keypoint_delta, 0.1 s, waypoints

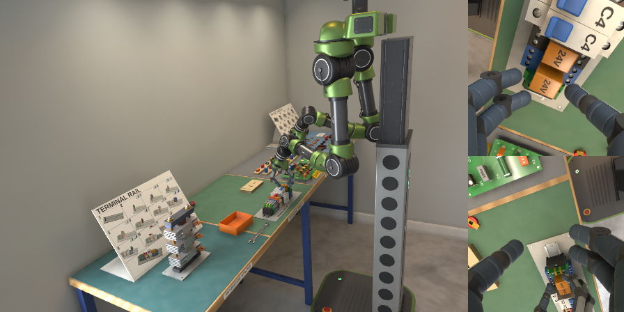R 290 596 1760, 0 100 0, 71 0 -71, 45, tips 0 -31 146, 12 31 147, -12 30 147. L 187 701 1634, 15 98 9, -97 13 23, 37, tips 0 27 145, 12 -32 147, -12 -22 145. Base. Camera 779, -3 31 95, 99 10 0

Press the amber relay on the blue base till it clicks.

R499500500501501499502500500t500500500i500501500m500499500 L508480496493500502508498498t500504500i500500500m500492501 B500500500
